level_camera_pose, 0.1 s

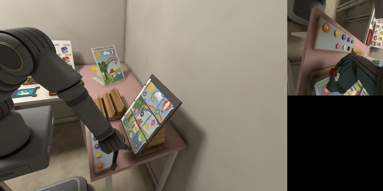R -19 547 381, 65 70 29, -70 40 59, 11, tips 14 22 91, 14 54 92, 5 36 61. Base. Camera 611, 6 56 83, 99 -11 0
R495637345565570529430540559011t500500500i500500500m500500500 B500500500

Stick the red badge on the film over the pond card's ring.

R500635346576555534438547563010i500498499
